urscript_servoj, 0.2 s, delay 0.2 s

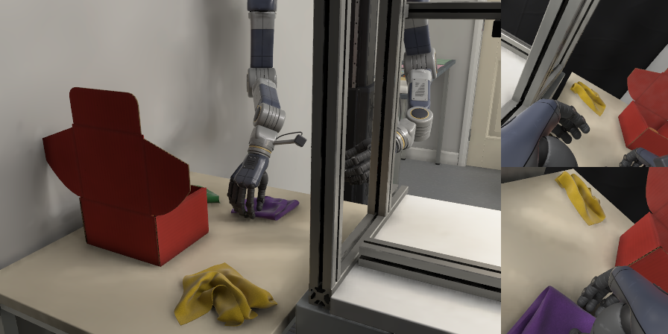R joints -18 6 -15 73 -23 -50 44, 457 -32 16, -1 0 -100, 100 0 -1, 30, tips 15 24 124, 21 68 125, 4 70 125, -13 67 121, -28 69 109. L joints -6 -30 19 95 102 -38 -30, 373 160 145, 40 -84 -38, -90 -43 0, 50, tips 15 -14 124, 21 -79 125, 4 -79 125, -13 -80 122, -28 -81 110. Torso joints 742. Base. Camera 1452 559 549, -81 -49 -34, -51 86 -3
servoj([-0.3163, 0.1130, -0.2660, 1.2702, -0.4011, -0.8722, 0.7669]) # right
rq_move(176) # right
set_thumb([0.015, 0.024, 0.124]) # right
set_index([0.021, 0.068, 0.125]) # right
set_middle([0.004, 0.070, 0.125]) # right
set_ring([-0.013, 0.067, 0.121]) # right
set_little([-0.028, 0.069, 0.109]) # right
servoj([-0.1107, -0.5319, 0.3309, 1.6546, 1.7839, -0.6591, -0.5270]) # left
rq_move(123) # left
set_thumb([0.015, -0.014, 0.124]) # left
set_index([0.021, -0.079, 0.125]) # left
set_middle([0.004, -0.079, 0.125]) # left
set_ring([-0.013, -0.080, 0.122]) # left
set_little([-0.028, -0.081, 0.110]) # left
set_torso([0.742])
set_base([0.000, 0.000, 0.0000])

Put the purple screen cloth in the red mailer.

servoj([-0.3135, 0.1294, -0.2637, 1.2489, -0.3945, -0.8657, 0.7614]) # right
rq_move(207) # right
set_thumb([0.015, 0.029, 0.124]) # right
set_index([0.021, 0.060, 0.125]) # right
set_middle([0.004, 0.064, 0.125]) # right
set_ring([-0.013, 0.061, 0.121]) # right
set_little([-0.027, 0.063, 0.109]) # right
servoj([-0.1117, -0.5316, 0.3314, 1.6551, 1.7823, -0.6584, -0.5247]) # left
rq_move(122) # left
set_index([0.021, -0.078, 0.125]) # left
set_ring([-0.013, -0.079, 0.122]) # left
